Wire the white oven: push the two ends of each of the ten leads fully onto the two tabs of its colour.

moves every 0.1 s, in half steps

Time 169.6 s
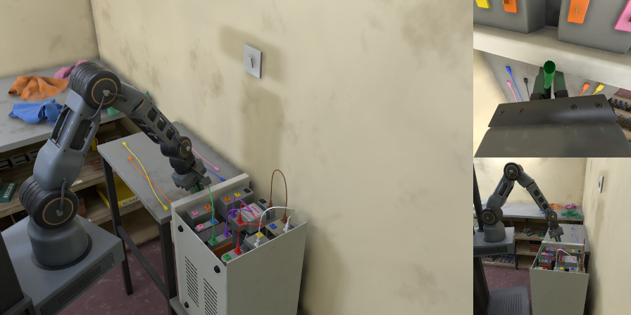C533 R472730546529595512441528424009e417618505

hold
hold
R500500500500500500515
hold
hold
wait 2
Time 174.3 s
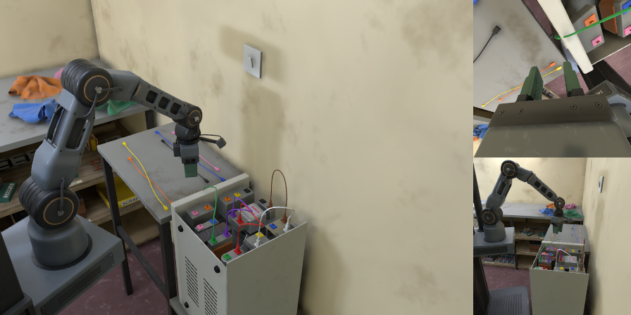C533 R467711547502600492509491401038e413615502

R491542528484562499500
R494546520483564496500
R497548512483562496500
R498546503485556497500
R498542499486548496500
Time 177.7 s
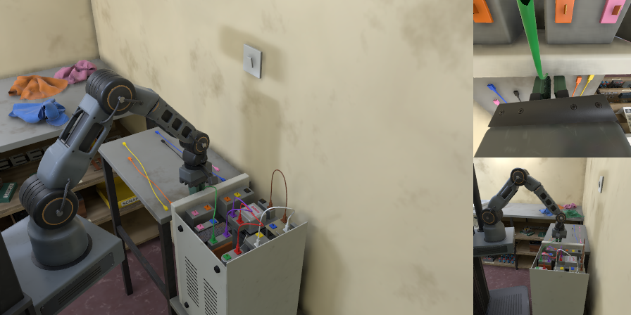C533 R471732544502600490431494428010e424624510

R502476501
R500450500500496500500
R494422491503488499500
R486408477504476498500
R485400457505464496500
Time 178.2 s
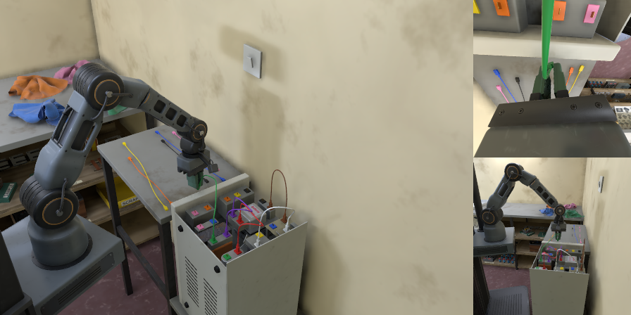C533 R470718542503600492438496422010e417617503

R486404438506454494500
R494426415506452494500
R503450397506452494500
R510464387504454493500
R513468385504454491500
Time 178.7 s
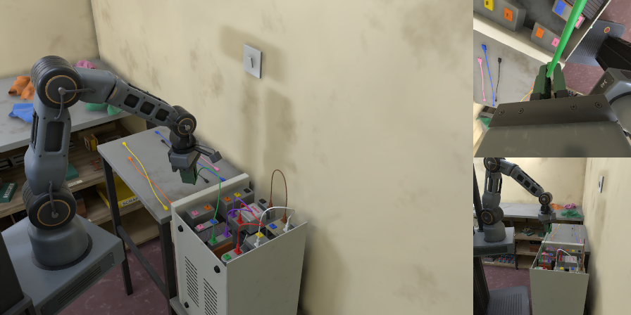C533 R469700519510599501476504403009e400606484

R515470383502454489500
R515472383502454489500
R515472383502454489500
R521470384500454488500
R543472397500452486500
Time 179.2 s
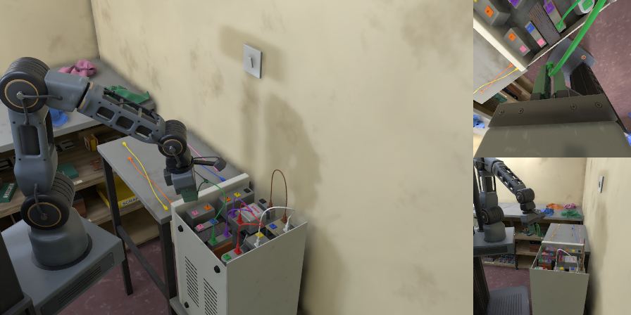C533 R472692489518598510519506402009e389604476

R571480413499448483500
R595498438498450484500
R603522462498456484500
R579564482498472489500
R544600491497488493500
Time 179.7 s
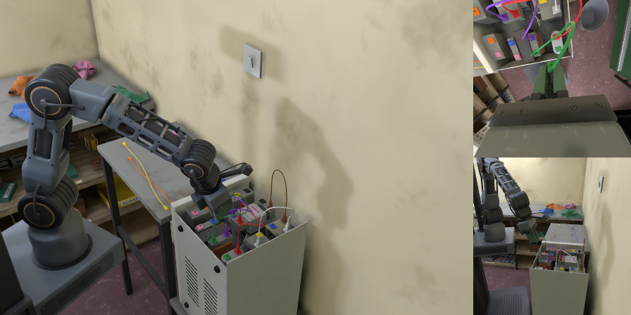C533 R493695474524596517556501417009e407608474

R519610496499496497500
R508604498
R503584499
R500558500
R500528500
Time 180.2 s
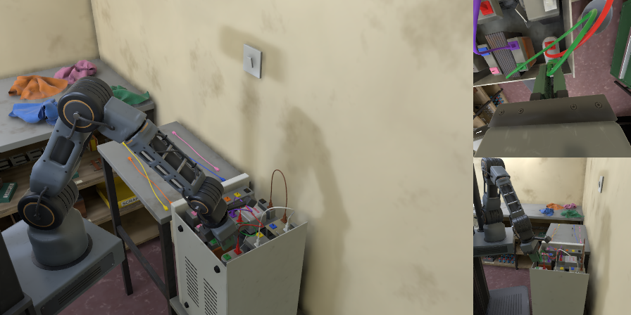C533 R496718474525595518557500418009e421614472

R500510500
hold
hold
R493510496501500498507
R487522491502500497500
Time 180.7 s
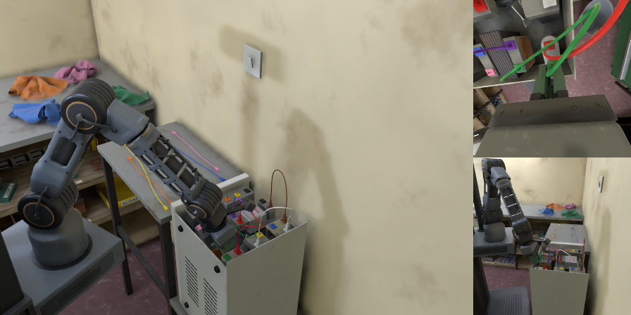C533 R495721473526595518557500418009e422614472

R485524490
R488520492499502497500
R493516496
R497514498501500498500
R498510499
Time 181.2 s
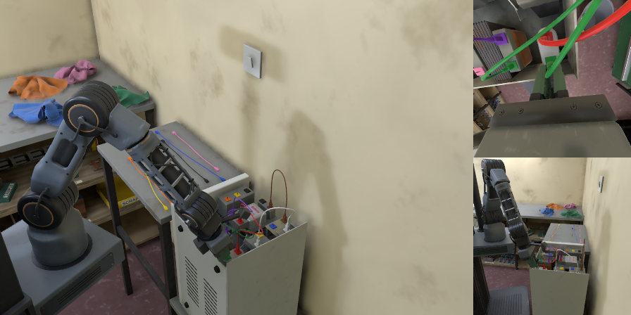C533 R493726472528594519557500418010e424615470

R500506500499500502500
R497502501491500513500
R494500498484498525500
R492498497479498532500
R492496497479500532500
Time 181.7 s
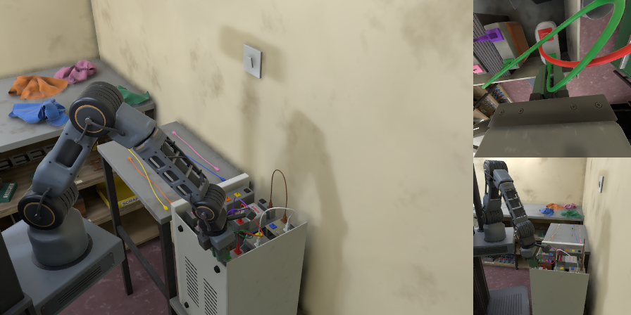C533 R492725471511599508558500418010e426616472

R495498497487500520500
R498500499495500508500
hold
R498500499
R498500499500500500490
R502500501
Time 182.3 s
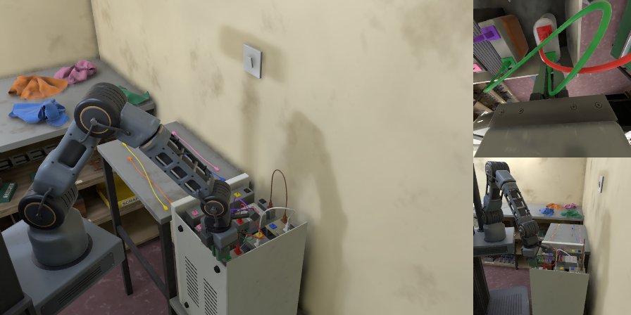C533 R492725471505600504557500418009e428618473

R503500502
hold
hold
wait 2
R503508502
R502514501
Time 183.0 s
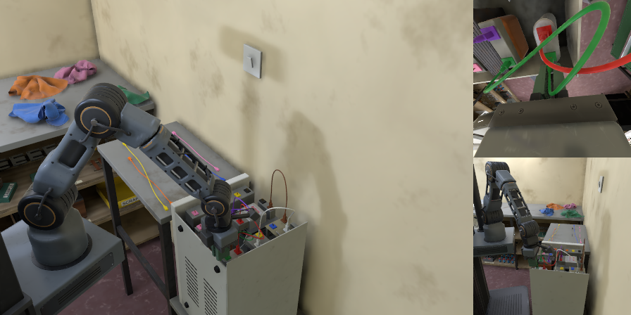C533 R492725471505600503557500418009e428618473

R502520501
R502524501
R502528501
R502528501
R500528500
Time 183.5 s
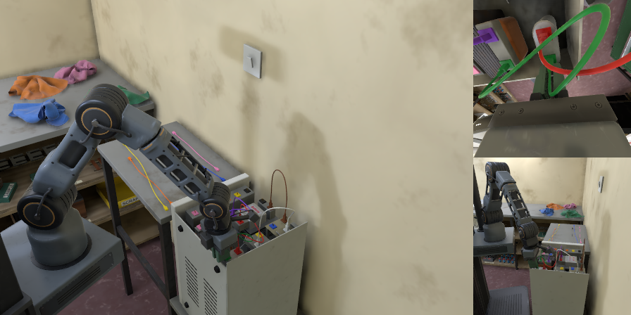C533 R492727471507600504557500418009e429618473

hold
hold
hold
R500518500
R500512500
R500506500
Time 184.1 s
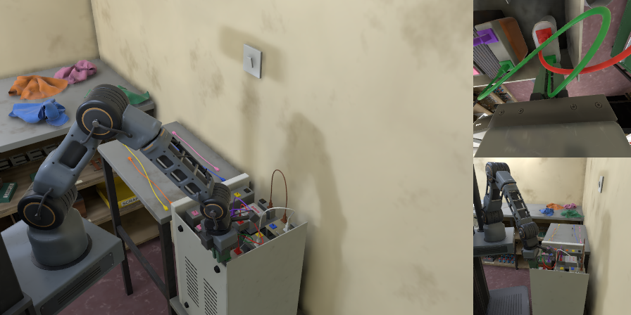C533 R493727471506600504557500418009e429619473

R500502500498500503510
R500500500499500502509
hold
hold
R498498499
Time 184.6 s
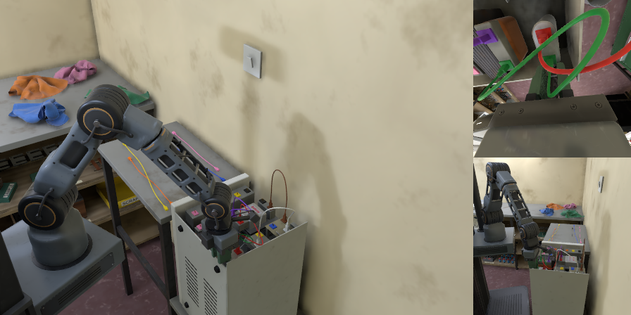C533 R493727471505600503557500418018e429619473

R490478493
R480454487
R475420484
R478394486
R485374490497496498500
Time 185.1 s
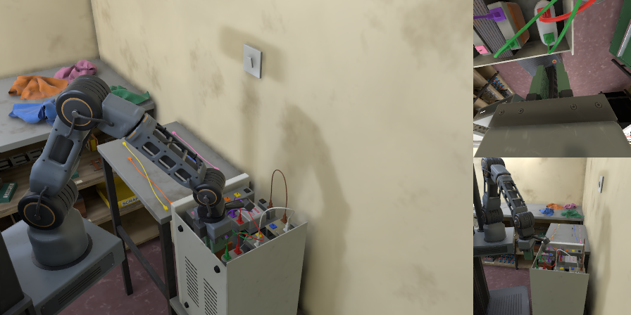C533 R488712468505600503557500418018e418612473

R493366496493488496500
R497364508487474491500
R501374524477462487500
R503420569471456486500
R504470610470454488500
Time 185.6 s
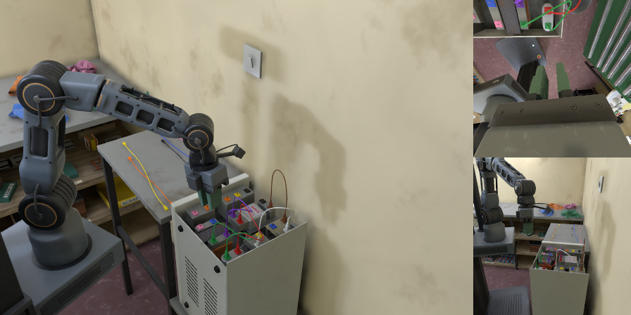C533 R487680474515598490575482436018e399606476

R505504635469456489500
R504514636471458490500
R504516636471460493500
R506516638468462494500
R505518639467462495500
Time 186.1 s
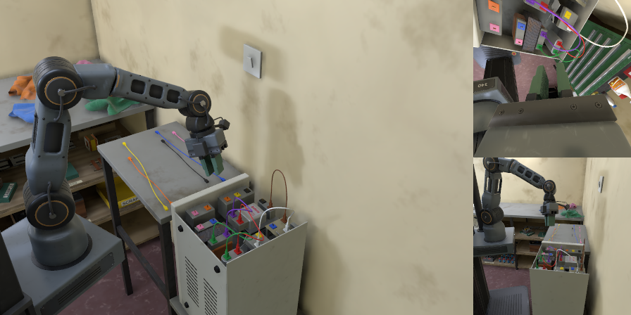C533 R488682509530591471590463476018e404608486

R502524635466462497500
R503540626465464499500
R505558620461464501516
R504580608460464503500
R504596596462466504500
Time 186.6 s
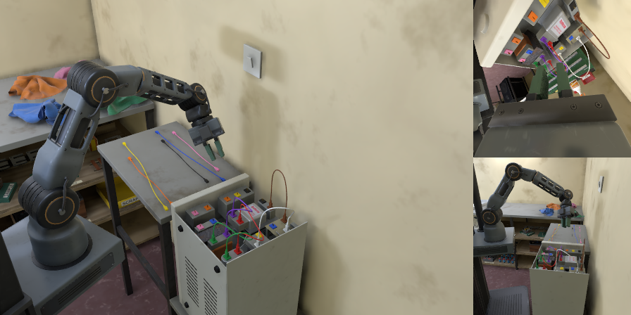C533 R489694543543578454590462520018e416619510

R504598593462468504500
R505592599461470505500
R505582609458472506500
R506572611457474508500
R507568595460476510500
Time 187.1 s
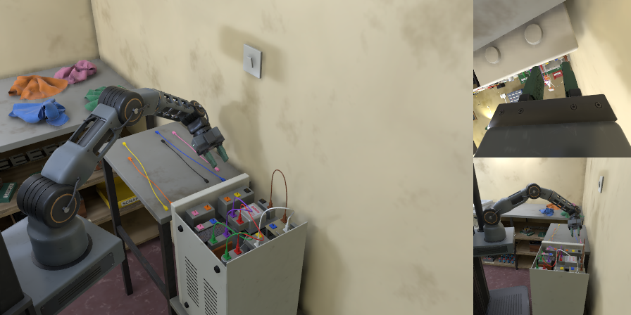C533 R490717570553560440582481553034e423650536

R511570571463478509500
R511564534471484507500
R512554503480490506500
R510530492489494502500
hold
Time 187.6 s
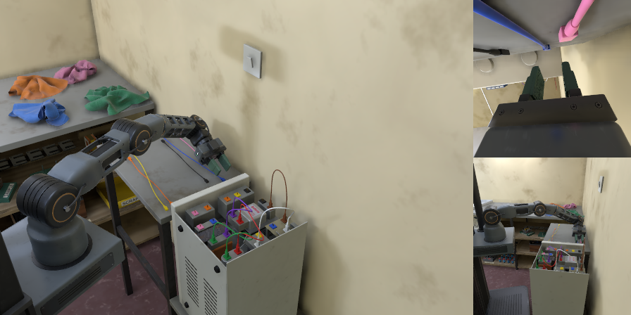C533 R492731579557548434575500566034e424677544

R501502498
hold
hold
R500516500500500500484
R499532497
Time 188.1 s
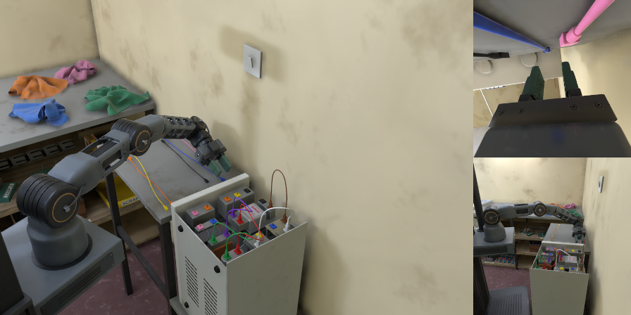C533 R493732579558548434575500566034e424678544

R501534498
R501522498
R500512500
hold
hold
